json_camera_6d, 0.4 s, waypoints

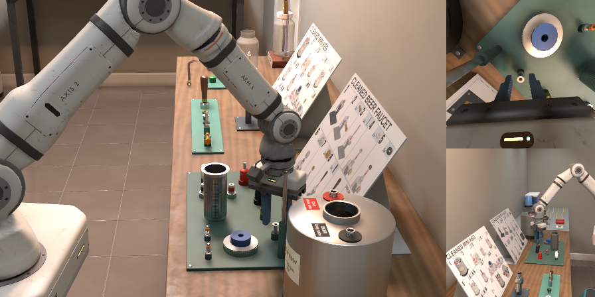R 112 154 1397, 0 92 40, -86 -20 46, 32. Camera 1556, 1 -91 -40
{"arm": {"position": [0.112, 0.154, 1.397], "rotation": [-0.506, 0.346, -0.790, -0.862, -0.203, 0.464], "gripper": 0.032}}

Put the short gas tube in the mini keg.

{"arm": {"position": [0.111, 0.154, 1.397], "rotation": [-0.507, 0.347, -0.789, -0.862, -0.203, 0.464], "gripper": 0.009}}
